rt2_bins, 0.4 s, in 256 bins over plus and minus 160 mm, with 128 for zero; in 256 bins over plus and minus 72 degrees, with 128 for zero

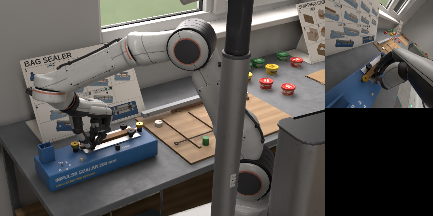R 508 279 102, 4 -7 -100, 45 -89 8, 11, tips 16 50 176, 34 82 177, 9 84 178, -15 61 80, -31 59 72. Base. Camera -729 631 887, 80 -39 -47, -43 -90 1

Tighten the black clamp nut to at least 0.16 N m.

0 128 128 128 128 128 113 255 129 128 128 128 128 128 127 127 127 128 128 128 128 128 128 128 128 128
